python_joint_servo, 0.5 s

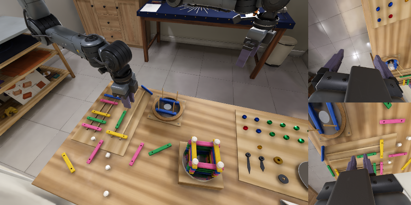R joints -11 2 -11 106 -6 -94 -10, 358 -172 124, 0 0 -100, 46 -89 0, 23. L joints 29 1 1 71 3 -100 -5, 593 269 220, 0 0 -100, 0 -100 0, 94. Torso joints 633. Base. Camera 705 -351 556, -48 44 -76, 70 71 -3
right.servo_j([-0.197, 0.027, -0.189, 1.843, -0.109, -1.642, -0.176])
right.gripper.move(0.023)
left.servo_j([0.511, 0.023, 0.022, 1.236, 0.057, -1.748, -0.086])
left.gripper.move(0.094)
torso.move(0.633)
base.move(0.000, 0.000, 0.000)

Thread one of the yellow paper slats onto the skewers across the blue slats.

right.servo_j([-0.148, 0.001, 0.099, 1.635, -0.182, -1.486, -0.392])
left.servo_j([0.510, 0.024, 0.021, 1.237, 0.057, -1.748, -0.086])
